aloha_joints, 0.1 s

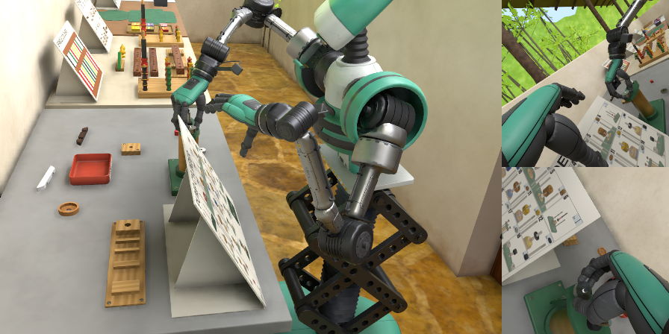R joints 136 46 -121 119 91 -45 37, 474 -61 1010, -2 0 -100, 79 61 -1, 22, tips 17 29 124, 24 66 125, 5 66 124, -10 40 60, -21 40 55. L joints 29 27 25 129 92 -94 -20, 410 206 1118, 31 -52 -80, -41 69 -60, 96, tips 15 12 123, 21 -106 124, 4 -106 125, -13 -107 122, -28 -104 102. Torso joints 231. Base. Camera 584 1169 1536, -20 -86 -46, -98 19 7
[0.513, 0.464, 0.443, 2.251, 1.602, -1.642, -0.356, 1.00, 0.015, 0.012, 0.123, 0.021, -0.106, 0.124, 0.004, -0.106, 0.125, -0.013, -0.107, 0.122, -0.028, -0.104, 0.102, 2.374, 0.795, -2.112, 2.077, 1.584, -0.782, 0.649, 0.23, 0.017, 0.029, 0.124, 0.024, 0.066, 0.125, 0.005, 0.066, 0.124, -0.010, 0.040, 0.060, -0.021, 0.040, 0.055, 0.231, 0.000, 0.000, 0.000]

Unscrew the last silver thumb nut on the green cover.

[0.520, 0.468, 0.443, 2.251, 1.606, -1.643, -0.350, 1.00, 0.015, 0.012, 0.123, 0.021, -0.106, 0.124, 0.004, -0.106, 0.125, -0.013, -0.107, 0.122, -0.028, -0.104, 0.102, 2.127, 0.879, -1.863, 1.965, 1.834, -0.854, 0.000, 0.08, 0.016, 0.047, 0.118, 0.023, 0.057, 0.122, 0.006, 0.058, 0.122, -0.010, 0.041, 0.058, -0.021, 0.040, 0.054, 0.229, 0.000, 0.000, 0.000]
